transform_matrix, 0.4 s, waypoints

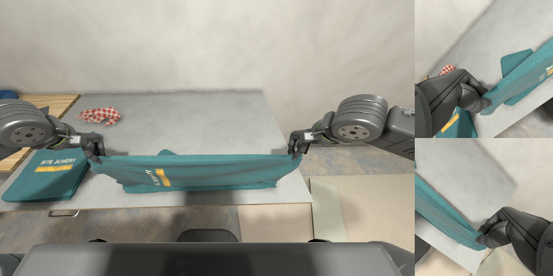R 356 -276 1033, -31 -1 -95, 95 2 -31, 0, tips 13 31 105, 19 44 106, 7 44 106, -11 38 102, -23 40 91. L 343 336 1033, -31 -1 -95, -95 -3 31, 0, tips 13 -29 105, 18 -41 105, 3 -41 107, -10 -38 103, -23 -73 92. Base. Head 0 52. Camera 126 0 1416, 62 0 -79, 0 -100 0
right matrix: -0.027 0.950 -0.312 0.356 1.000 0.024 -0.012 -0.276 -0.004 -0.312 -0.950 1.033; gripper: 0.000; thumb: 0.013 0.031 0.105; index: 0.019 0.044 0.106; middle: 0.007 0.044 0.106; ring: -0.011 0.038 0.102; little: -0.023 0.040 0.091
left matrix: 0.028 -0.949 -0.314 0.343 -1.000 -0.028 -0.005 0.336 -0.004 0.314 -0.949 1.033; gripper: 0.000; thumb: 0.013 -0.029 0.105; index: 0.018 -0.041 0.105; middle: 0.003 -0.041 0.107; ring: -0.010 -0.038 0.103; little: -0.023 -0.073 0.092
base: 0.000 0.000 0.000
head: 0.000 0.906

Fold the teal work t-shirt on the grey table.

right matrix: -0.026 0.950 -0.310 0.395 1.000 0.024 -0.013 -0.275 -0.005 -0.310 -0.951 0.997; thumb: 0.017 0.067 0.085; index: 0.015 0.022 0.094; middle: 0.004 0.032 0.100; ring: -0.011 0.039 0.102; little: -0.023 0.040 0.092
left matrix: 0.028 -0.951 -0.309 0.381 -1.000 -0.027 -0.006 0.337 -0.003 0.309 -0.951 0.998; gripper: 0.001; thumb: 0.017 -0.063 0.086; index: 0.015 -0.022 0.095; middle: 0.005 -0.029 0.100; ring: -0.011 -0.039 0.103; little: -0.023 -0.073 0.093
